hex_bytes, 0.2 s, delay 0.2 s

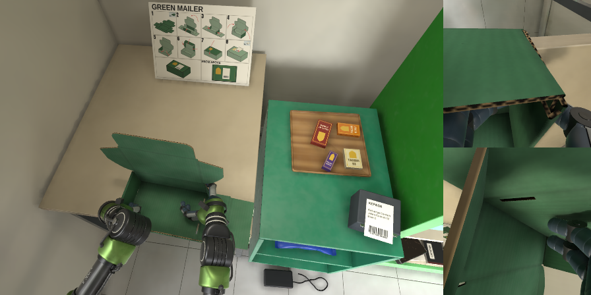R -121 825 287, -56 56 62, -60 25 -76, 76, tips 0 -51 145, 12 42 145, -12 42 146. L -339 827 249, -12 90 41, -96 -22 20, 9, tips 0 16 143, 12 -11 143, -12 -9 143. Base. Camera 859, -3 87 49, 100 4 0

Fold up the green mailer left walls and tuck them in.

80080080080080080069880080080080080080080080080078883D72F8208567E5EBA800800800800800800800800800800800800
